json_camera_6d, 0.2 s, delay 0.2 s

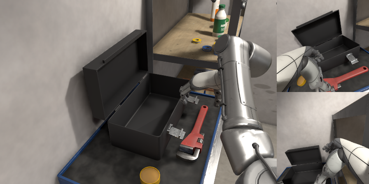R 343 -354 871, -54 84 1, -72 -47 50, 104, tips 9 -10 133, 25 112 135, 7 113 135, -11 113 131. L 216 25 779, 10 68 72, 93 19 -31, 85, tips 10 -1 134, 25 -102 136, 6 -101 135, -11 -102 131. Camera 1624, -5 -83 -55
{"right": {"position": [0.343, -0.354, 0.871], "rotation": [-0.427, -0.267, -0.864, -0.724, -0.472, 0.503], "gripper": 0.104, "thumb": [0.009, -0.010, 0.133], "index": [0.025, 0.112, 0.135], "middle": [0.007, 0.113, 0.135], "ring": [-0.011, 0.113, 0.131]}, "left": {"position": [0.216, 0.025, 0.779], "rotation": [0.350, -0.704, 0.618, 0.932, 0.191, -0.309], "gripper": 0.085, "thumb": [0.010, -0.001, 0.134], "index": [0.025, -0.102, 0.136], "middle": [0.006, -0.101, 0.135], "ring": [-0.011, -0.102, 0.131]}}

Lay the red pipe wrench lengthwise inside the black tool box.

{"right": {"position": [0.344, -0.354, 0.872], "rotation": [-0.425, -0.267, -0.865, -0.724, -0.473, 0.502], "gripper": 0.104, "thumb": [0.009, -0.010, 0.133], "index": [0.025, 0.112, 0.135], "middle": [0.007, 0.113, 0.135], "ring": [-0.011, 0.113, 0.131]}, "left": {"position": [0.227, 0.066, 0.845], "rotation": [0.417, -0.633, 0.652, 0.903, 0.205, -0.378], "gripper": 0.085, "thumb": [0.010, -0.001, 0.134], "index": [0.025, -0.101, 0.135], "middle": [0.006, -0.102, 0.135], "ring": [-0.011, -0.102, 0.131]}}
